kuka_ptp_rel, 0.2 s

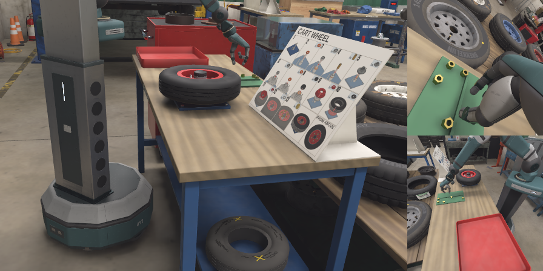R joints 59 52 87 7 -1, 410 -556 895, -3 4 -100, 52 -85 -5, 16, tips 15 25 125, 16 68 125, 6 43 74. Torso joints 684. Base. Camera -1222 -1315 1261, 80 46 -39, 51 -86 5

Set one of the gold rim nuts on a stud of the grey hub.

PTP_REL {A1 -2.87, A2 4.27, A3 -5.19, A4 -0.65, A5 0.57}
GRIP(15.6)
